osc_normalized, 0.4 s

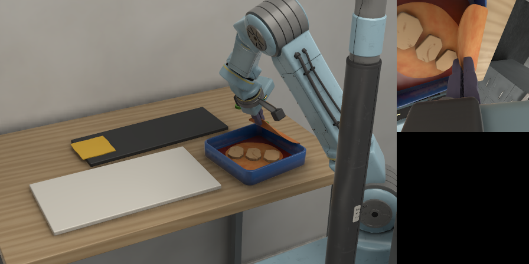R 512 -15 108, 21 -45 -87, 37 -79 50, 2. Camera -763 842 888, 78 -41 -47, -47 -88 -1

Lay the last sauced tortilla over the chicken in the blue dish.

[-0.052, 0.280, -0.245, 0.000, 0.000, 0.000, 1.00]
